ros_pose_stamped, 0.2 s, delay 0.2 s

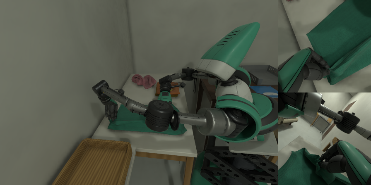R 393 186 68, -15 41 -90, -30 85 44, 0, tips 16 40 125, 23 54 127, 4 50 126, -13 47 121, -28 49 110. L 679 309 46, -13 34 -93, -31 88 36, 0, tips 16 -40 125, 21 -54 126, 4 -50 126, -12 -47 122, -28 -49 110. Base. Camera 193 757 553, 48 -74 -48, -86 -50 -9
right_pose: {position: {x: 0.3933, y: 0.1857, z: 0.0679}, orientation: {x: 0.167, y: -0.960, z: -0.220, w: 0.042}}
right_gripper: {position: 0.0000}
right_thumb: {thumb_x: 0.0164, thumb_y: 0.0403, thumb_z: 0.1253}
right_index: {index_x: 0.0231, index_y: 0.0544, index_z: 0.1269}
right_middle: {middle_x: 0.0036, middle_y: 0.0496, middle_z: 0.1260}
right_ring: {ring_x: -0.0125, ring_y: 0.0467, ring_z: 0.1213}
right_little: {little_x: -0.0279, little_y: 0.0491, little_z: 0.1095}
left_pose: {position: {x: 0.6795, y: 0.3092, z: 0.0459}, orientation: {x: 0.165, y: -0.969, z: -0.180, w: 0.034}}
left_gripper: {position: 0.0000}
left_thumb: {thumb_x: 0.0164, thumb_y: -0.0404, thumb_z: 0.1254}
left_index: {index_x: 0.0212, index_y: -0.0538, index_z: 0.1261}
left_middle: {middle_x: 0.0044, middle_y: -0.0503, middle_z: 0.1264}
left_ring: {ring_x: -0.0123, ring_y: -0.0471, ring_z: 0.1219}
left_little: {little_x: -0.0281, little_y: -0.0490, little_z: 0.1096}
base: {forward: 0.0000, left: 0.0000, turn_left: 0.000}

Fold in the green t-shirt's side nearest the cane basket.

right_pose: {position: {x: 0.4002, y: 0.1680, z: 0.0411}, orientation: {x: 0.176, y: -0.951, z: -0.249, w: 0.050}}
right_thumb: {thumb_x: 0.0174, thumb_y: 0.0610, thumb_z: 0.1174}
right_index: {index_x: 0.0203, index_y: 0.0400, index_z: 0.1215}
right_middle: {middle_x: 0.0044, middle_y: 0.0437, middle_z: 0.1229}
right_ring: {ring_x: -0.0125, ring_y: 0.0465, ring_z: 0.1212}
right_little: {little_x: -0.0277, little_y: 0.0493, little_z: 0.1095}
left_pose: {position: {x: 0.6837, y: 0.2971, z: 0.0312}, orientation: {x: 0.164, y: -0.964, z: -0.207, w: 0.038}}
left_thumb: {thumb_x: 0.0168, thumb_y: -0.0608, thumb_z: 0.1176}
left_index: {index_x: 0.0201, index_y: -0.0422, index_z: 0.1217}
left_middle: {middle_x: 0.0048, middle_y: -0.0438, middle_z: 0.1232}
left_ring: {ring_x: -0.0122, ring_y: -0.0473, ring_z: 0.1219}
left_little: {little_x: -0.0280, little_y: -0.0490, little_z: 0.1096}
base: {forward: 0.0000, left: -0.0001, turn_left: 0.000}
